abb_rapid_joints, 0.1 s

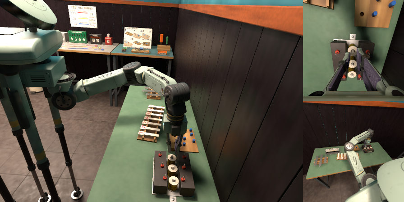R joints -9 108 86 82 -105 -94 25, 707 -324 97, 6 -3 -100, 98 -16 6, 17. Torso joints 618. Base. Camera 511 -833 607, 16 86 -49, 99 -15 6
MoveAbsJ [-9.1,108.2,85.7,82.4,-104.8,-93.9,24.7], vmax, fine, tool0;
g_MoveTo 17.5;
Set_torso [618.4];
Set_base [0.0,0.0,0.0];

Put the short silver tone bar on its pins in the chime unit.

MoveAbsJ [-17.3,109.4,81.2,91.7,-101.6,-90.5,18.9], vmax, fine, tool0;
g_MoveTo 20.5;
